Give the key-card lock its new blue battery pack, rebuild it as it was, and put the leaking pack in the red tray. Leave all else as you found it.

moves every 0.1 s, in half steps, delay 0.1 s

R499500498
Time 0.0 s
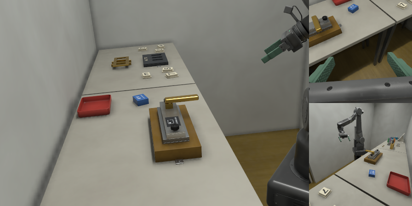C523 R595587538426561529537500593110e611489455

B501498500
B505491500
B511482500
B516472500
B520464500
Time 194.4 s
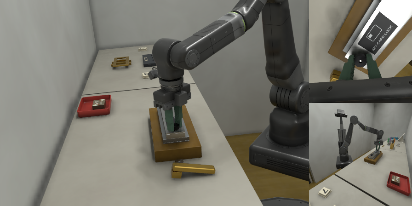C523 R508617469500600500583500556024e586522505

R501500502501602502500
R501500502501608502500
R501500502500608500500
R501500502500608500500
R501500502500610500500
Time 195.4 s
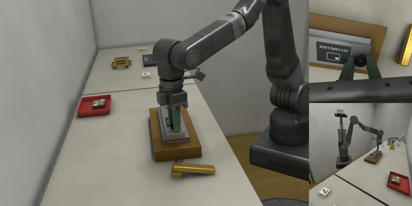C523 R508617469500600500513500401024e586522505

R501500502500608500500
R501500502500610500500
R501500502500610500500
R501500502500608500500
R501500502500608500500
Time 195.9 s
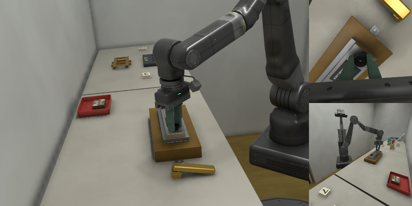C523 R508617469500600500421500438024e586522505

R501500502500608500500
R501500502500608500500
R501500502500610500500
R501500502500608500500
R501500502500594500500
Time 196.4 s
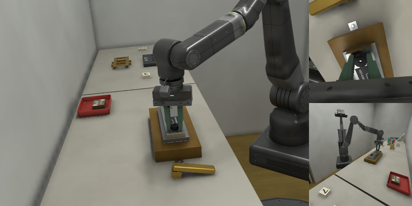C523 R508617469500600500407500536024e586522505

R501500502500576500511
R502500503500546500500
hold
hold
R500498500500494500500
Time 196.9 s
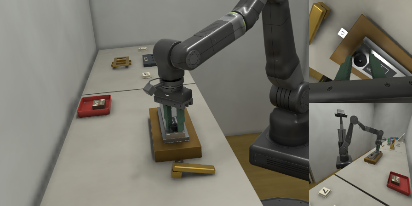C523 R508617469500600500426500567035e586522505

R500498500500468500500
R501500502500436500500
R501500502500412500500
R501498502500398500500
R501498502500394500500
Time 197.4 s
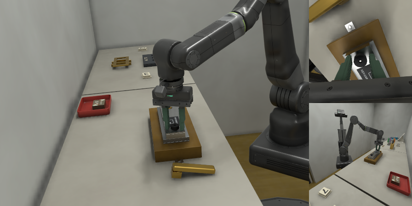C523 R508617469500600500401500510035e586523505

R501498502500392500500
R501500502499392498500
R501500502499392498500
R501498502500390500500
R503498501500390500500
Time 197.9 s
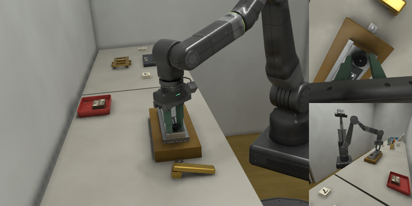C523 R508617469500600500440500420035e586523505

R503498501500392500500
R501500502500392500500
R501500502500392500500
R501500502500392500500
R501498502500392500500
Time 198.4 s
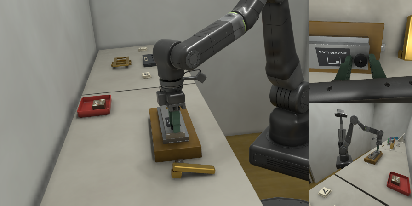C523 R508617469500600500538500408035e586523505

R501498502500392500500
R501498502500392500500
R501498502500392500500
R501498502500392500500
R500500500500392500500
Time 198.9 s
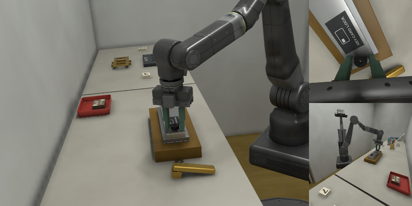C523 R508617469500600500599500485035e586522505

R500500500500390500500
R501500502500394500500
R501498502498406501500
R501498502498422501500
R501498502500454500500
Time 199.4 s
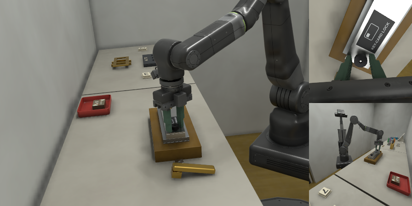C523 R508617469500600500572501570035e586522505

hold
hold
R503500501500500500465
hold
hold
hold
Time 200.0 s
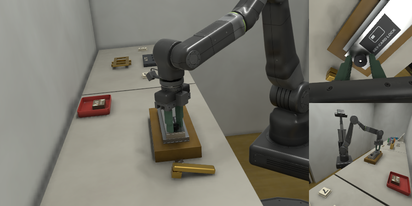C523 R508617469500600500567500575025e586522505

hold
hold
R501498502500532500500
R501498502500564500500
R501498502500582500500
R501498502500594500500
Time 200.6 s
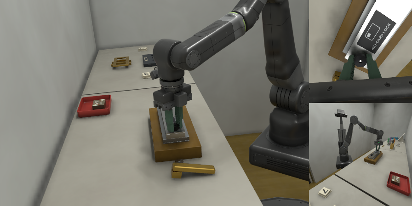C523 R508617469500600500587500550024e586522505

R501498502500600500500
R501498502500602500500
R501498502500602500500
R501498502500602500500
R501498502500602500500
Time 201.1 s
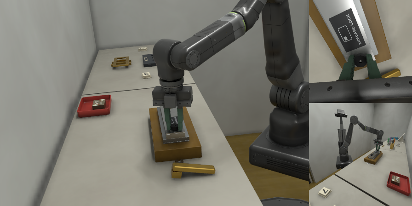C523 R508617469500600500591500458024e586523505

R501498502500602500500
R501498502500602500500
R501498502500602500500
R501498502500602500500
R501498502500602500500
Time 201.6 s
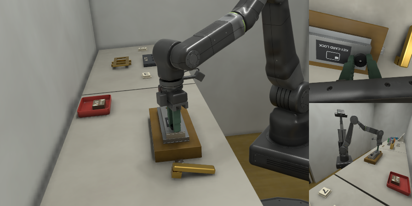C523 R508617469500600500517500401024e586523505

R501498502500602500500
R501498502500600500500
R501498502500600500500
R501498502500602500500
R501498502500602500500
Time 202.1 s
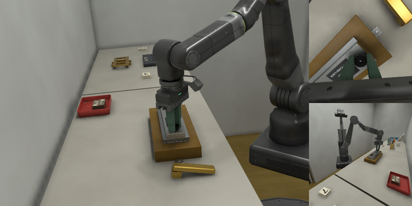C523 R508618469500600500429500430024e586523505

R501498502500600500500
R501498502500584500500
R501498502500568500500
R501498502500552500500
R501498502500536500500
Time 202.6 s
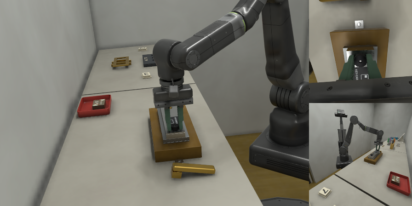C523 R508618469500600500400500500024e586522505

R501498502500522500500
hold
hold
R501498502500526500500
R501498502500546500500
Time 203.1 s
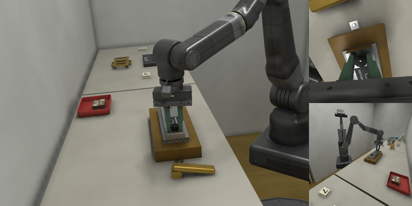C523 R508618469500600500401500513024e586523505

R501498502500536500500
hold
hold
R501498502500504500516
hold
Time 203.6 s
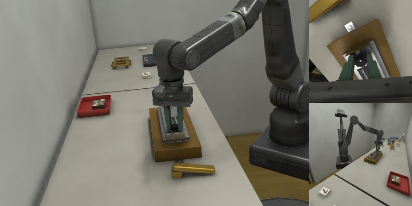C523 R508618469500600500405500531025e586523505

hold
hold
hold
hold
R501498502
R501486502
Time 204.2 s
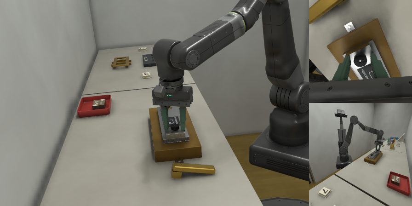C523 R508617469500600500405500533041e586523505

R502472499500498500503
R502470499500480504500
R500474496501456509500
R498476489503428512500
R496480483505406516500
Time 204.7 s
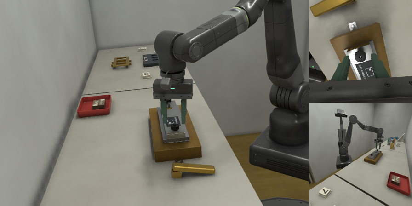C523 R508610468494600500400494501044e589521507

R498486478509400518500
R498492475512398519500
R498496475515398519500
R498500475519400519500
R497502473524400518500
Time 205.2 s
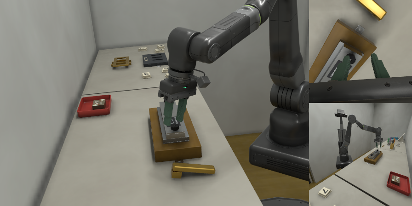C523 R507609461477597499445486418044e594520507

R497504473526400519500
R498504475529402519500
R498506475532404520500
R498508475536404519500
R498508475539406520500
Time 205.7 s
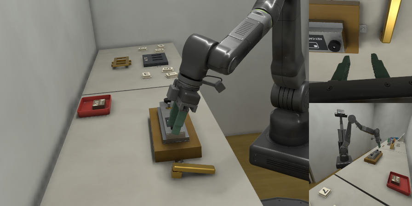C523 R506610453460592498535513407044e597520505

R498508475542408521500
R498508478547410522500
R498510478550412522500
R498510478552412521500
R498510478555414519500
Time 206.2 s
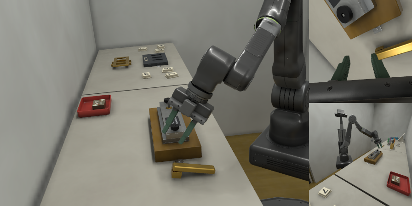C523 R505613446444583497582554479044e597520502

R498512478558418520500
R498514478562420522500
R499512479563420524500
R500512481566424522500
R498516482568426521500
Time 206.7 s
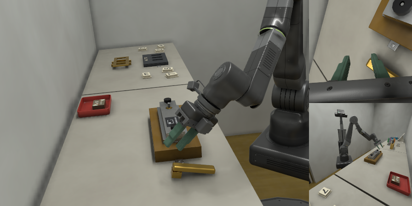C523 R505617440431572496550551570044e595522497

R496518483571428521500
R497516488571434521500
R500514493560448519500
R501508497542464513500
R498504501522480508500
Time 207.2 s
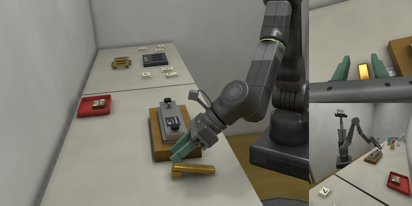C523 R504621436422562496496502600044e592525492

hold
hold
hold
R502504503
R502512503
R501526502
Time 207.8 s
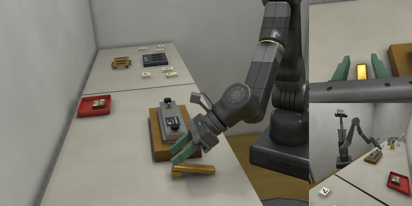C523 R504622436421561495493500600044e591525492

R501538502
R501542502
R501538502
R501530502
R501518502
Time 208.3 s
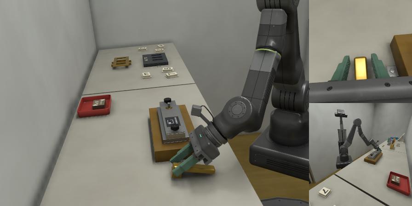C523 R504632436421561495493500600044e586529487

R501508502
hold
hold
R501498502499502498460
R501498502499502498460
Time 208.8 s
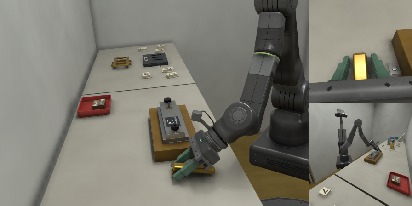C523 R504634436421561495494500600044e586529486

R501498502500500500460
R499498503500500500469
R499498503500500500500
hold
hold
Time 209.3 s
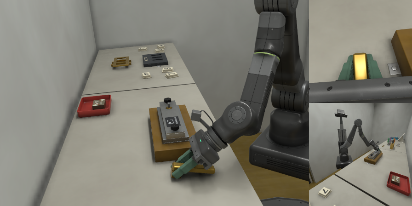C523 R504634436421561495494500600026e586529486

hold
R501492502
R502478503
R500450512
R501426523501500497500
R500420545501500494500
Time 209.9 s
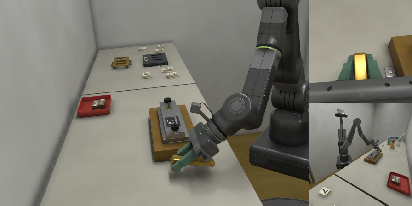C523 R504624439422562495494500600026e591525493

R501426564500500493500
R500438578500500493500
R499446587500500493500
R499456591500500493500
R500464595500502493500
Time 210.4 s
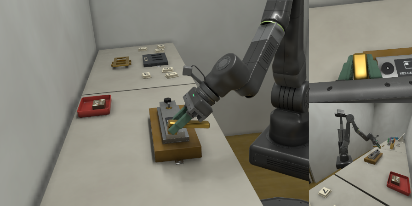C523 R504608460426567494493501600026e603517512

R500470595501502494500
R499474598503500493500
R500480600502500492500
R498486601500502493500
R498492601500502493500
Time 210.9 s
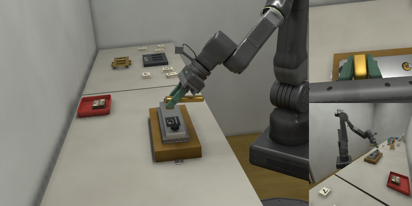C523 R504602487431572495494501600026e614514526

R500500600503500493500
R500514600503500493500
R499526591502500492500
R500530562
R501528531502502496500
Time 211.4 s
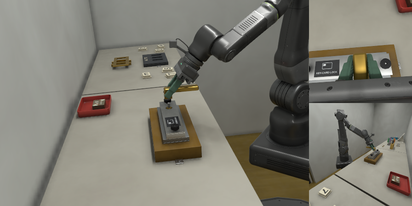C523 R503606510435576495493501600026e618514529

R500518512
R501506502499500498500
hold
hold
hold
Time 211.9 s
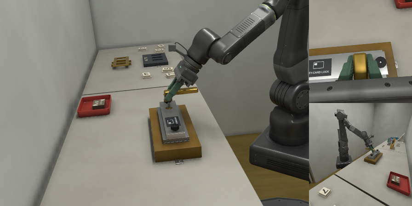C523 R503609512436577495494501600026e617514528

R501500502
R501502502
R501504502
R503508501502500499500
R503514501
R500520500
R500520500
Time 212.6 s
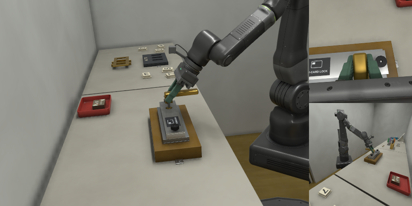C523 R504612512437577496494500600026e614514528

R501518502
R501514502
R501506502
R501502502
hold
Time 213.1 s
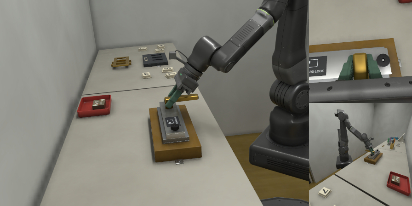C523 R504615512437577496494500600026e612514527

hold
R500504500
R498508501
R498514501500500500500
R496520500
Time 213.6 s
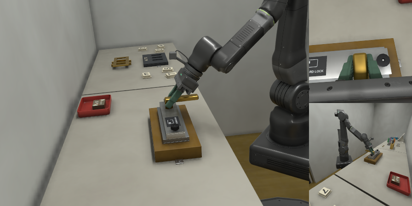C523 R504616512436577496493500600026e611514527

R494524502
R494528502
hold
hold
R494524502
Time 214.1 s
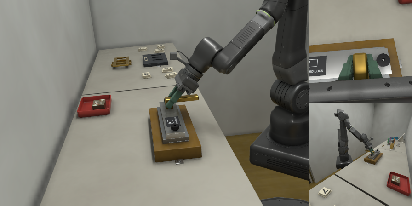C523 R504616512435576496493500600026e611514526

R494518502
R497512502
R498504501
R499500503
R501496502
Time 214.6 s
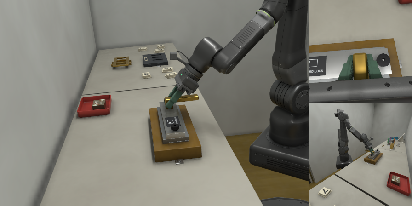C523 R504616512435576496493500600026e612515527

hold
hold
R501496502501500497510
hold
hold
hold
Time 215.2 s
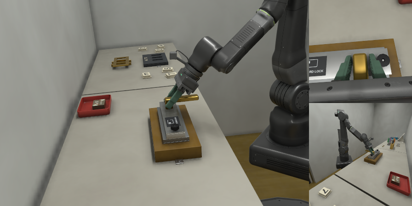C523 R504615512436577496493500600036e612514527

R502498499
R500486500
R500472500
R501460502
R501450502500500500534
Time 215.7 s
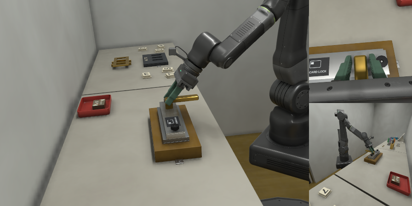C523 R504610512436577496493500600036e616514528

R500434500
R500420500
R501408502
R501408502
R501428502
